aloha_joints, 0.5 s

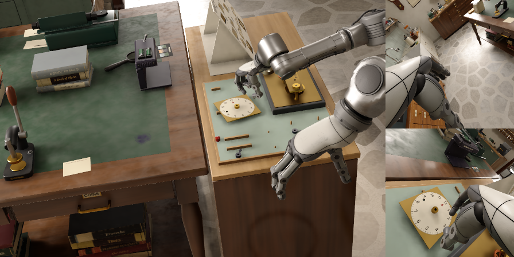R joints 23 61 -27 89 30 -76 76, 634 -598 67, -2 3 -100, 62 -79 -4, 15, tips 16 28 122, 18 73 124, 6 47 80, -11 43 72. L joints 73 66 -42 121 70 -96 65, 633 236 435, 0 0 -100, -100 0 0, 104, tips 9 10 133, 25 -112 135, 6 -113 135, -11 -113 131. Torso joints 735. Base. Camera 830 1004 1172, 1 -80 -60, -99 9 -13
[1.281, 1.151, -0.731, 2.108, 1.218, -1.673, 1.135, 1.00, 0.009, 0.010, 0.133, 0.025, -0.112, 0.135, 0.006, -0.113, 0.135, -0.011, -0.113, 0.131, 0.397, 1.057, -0.480, 1.549, 0.529, -1.325, 1.324, 0.15, 0.016, 0.028, 0.122, 0.018, 0.073, 0.124, 0.006, 0.047, 0.080, -0.011, 0.043, 0.072, 0.735, 0.000, 0.000, 0.000]

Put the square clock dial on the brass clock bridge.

[1.280, 1.151, -0.731, 2.108, 1.219, -1.672, 1.135, 1.00, 0.009, 0.010, 0.133, 0.025, -0.112, 0.135, 0.006, -0.113, 0.135, -0.011, -0.113, 0.131, 0.470, 1.011, -0.515, 1.423, 0.525, -1.270, 1.264, 0.15, 0.016, 0.029, 0.122, 0.018, 0.073, 0.124, 0.006, 0.048, 0.080, -0.010, 0.043, 0.071, 0.735, 0.000, 0.000, 0.000]
